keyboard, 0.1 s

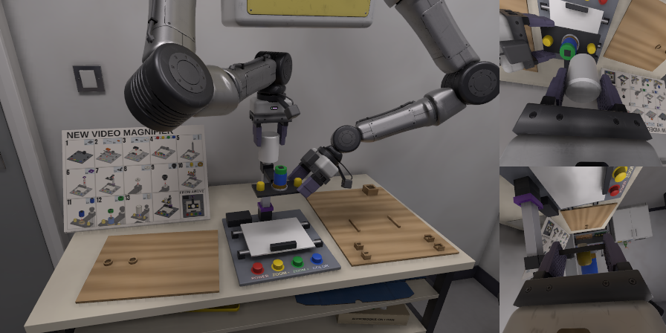R 141 389 752, -68 71 -16, 23 0 -97, 63. L 52 252 737, -1 100 1, -97 -1 -23, 51. Base. Camera 584, 0 41 91, 100 -1 0

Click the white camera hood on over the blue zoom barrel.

R> x10 L> d10 f3 x6
